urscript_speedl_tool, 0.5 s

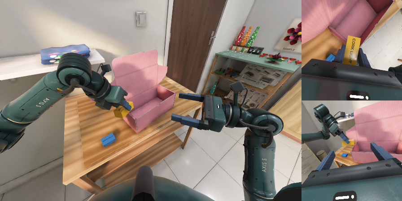R 96 224 254, -92 7 39, 39 1 92, 110. L -110 275 301, 30 88 37, 92 -17 -34, 37. Base. Head -3 39. Camera 452, 0 63 78, 100 0 0

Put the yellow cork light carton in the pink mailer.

speedl(in_tool([0.000, 0.000, 0.000, 0.00, 0.00, 0.00]), a=5) # right
rq_move(0) # right
speedl(in_tool([0.173, 0.133, 0.079, -0.10, 0.02, 0.34]), a=5) # left
rq_move(171) # left
set_base([0.000, 0.000, 0.000])
set_head([0.00, 0.00])
